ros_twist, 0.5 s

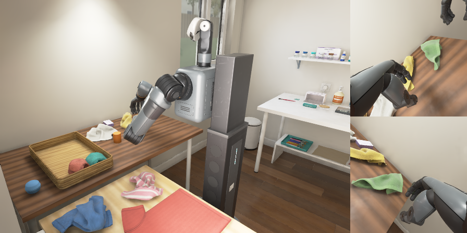R 589 -274 871, 0 1 -100, 99 16 0, 40, tips 17 18 124, 26 76 124, 6 75 125, -15 75 121. L 520 34 876, 0 0 -100, -98 18 0, 42, tips 17 -18 124, 26 -76 125, 6 -77 124, -15 -76 121. Base. Camera -560 910 1378, 61 -70 -36, -75 -66 2

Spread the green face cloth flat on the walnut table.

right_twist: {linear: {x: 0.031, y: -0.013, z: -0.010}, angular: {x: 0.00, y: 0.01, z: -0.07}}
right_gripper: {position: 0.040}
right_thumb: {thumb_x: 0.000, thumb_y: 0.000, thumb_z: 0.000}
right_index: {index_x: 0.000, index_y: 0.000, index_z: 0.000}
right_middle: {middle_x: 0.000, middle_y: 0.000, middle_z: 0.000}
right_ring: {ring_x: 0.000, ring_y: 0.000, ring_z: 0.000}
left_twist: {linear: {x: 0.033, y: -0.139, z: -0.036}, angular: {x: 0.01, y: -0.01, z: -0.08}}
left_gripper: {position: 0.040}
left_thumb: {thumb_x: 0.000, thumb_y: -0.001, thumb_z: 0.000}
left_index: {index_x: 0.000, index_y: 0.001, index_z: 0.000}
left_middle: {middle_x: 0.000, middle_y: 0.003, middle_z: 0.000}
left_ring: {ring_x: 0.000, ring_y: 0.000, ring_z: 0.000}
cmd_vel: {linear: {x: 0.000, y: 0.000}, angular: {z: 0.000}}
